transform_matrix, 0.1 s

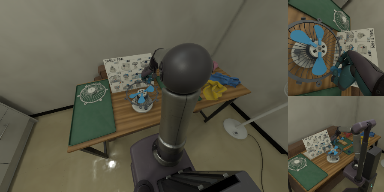R 508 -65 208, 8 -33 -94, 50 83 -25, 2, tips 18 34 106, 18 57 108, 7 45 63, -10 42 56, -22 42 50. Base. Camera 13 131 707, 59 -18 -79, -30 -95 0
matrix: -0.862 0.500 0.077 0.508 0.452 0.829 -0.331 -0.065 -0.229 -0.251 -0.941 0.208; gripper: 0.002; thumb: 0.018 0.034 0.106; index: 0.018 0.057 0.108; middle: 0.007 0.045 0.063; ring: -0.010 0.042 0.056; little: -0.022 0.042 0.050
base: 0.000 0.000 0.000

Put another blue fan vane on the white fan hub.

matrix: -0.910 0.395 0.124 0.490 0.330 0.873 -0.358 -0.014 -0.250 -0.285 -0.925 0.201; gripper: 0.000; thumb: 0.018 0.041 0.103; index: 0.020 0.050 0.104; middle: 0.007 0.044 0.063; little: -0.021 0.042 0.050
